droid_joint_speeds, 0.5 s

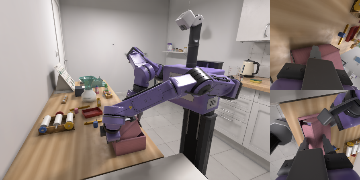R joints 122 2 67 81 -42 -89 21, 520 56 135, 25 -6 -97, 94 -22 25, 48. L joints 109 4 30 47 29 -81 16, 631 37 49, -13 -56 -82, -19 -80 57, 0. Torso joints 677. Base. Camera 855 575 447, -53 -80 -28, -83 55 1

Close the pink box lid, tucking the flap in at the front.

[0.07, -0.05, -0.10, 0.27, -0.36, 0.21, 0.29, 0.49, 0.00, 0.00, 0.00, 0.00, 0.00, 0.00, 0.00, 1.00, 0.000, 0.000, 0.000, 0.000]
